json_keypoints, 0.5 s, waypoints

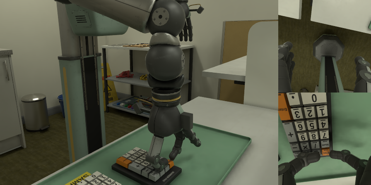R 606 -455 30, 2 6 -100, 13 99 6, 16, tips 0 -17 127, 23 102 129, 0 17 131, -23 100 132. L 399 96 276, 0 0 -100, 0 -100 0, 126, tips 0 76 145, 23 -74 147, 0 -74 147, -23 -74 147. Base. Camera 799 -881 327, -51 81 -27, 85 53 -2
{"right": {"points": [603.3, -462.8, 149.8, 603.4, -473.3, 28.8, 608.2, -437.3, 31.2], "thumb": [0.0, -17.5, 126.8], "index": [23.0, 102.4, 129.4], "middle": [0.0, 16.6, 130.6], "ring": [-23.0, 99.6, 131.9]}, "left": {"points": [399.0, 95.8, 396.0, 398.9, 23.0, 275.9, 398.8, 169.1, 276.2], "thumb": [0.0, 75.7, 144.9], "index": [23.0, -74.1, 146.5], "middle": [0.0, -74.1, 146.5], "ring": [-23.0, -74.1, 146.5]}, "base": [0.0, 0.0, 0.000]}

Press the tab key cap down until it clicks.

{"right": {"points": [599.8, -462.0, 204.8, 596.8, -492.1, 83.1, 606.3, -419.7, 86.9], "thumb": [0.0, -37.4, 132.9], "index": [23.0, 102.0, 129.9], "middle": [0.0, 35.1, 134.2], "ring": [-23.0, 103.7, 127.8]}, "left": {"points": [399.6, 95.2, 396.1, 399.5, 22.3, 276.0, 399.4, 168.4, 276.2]}}
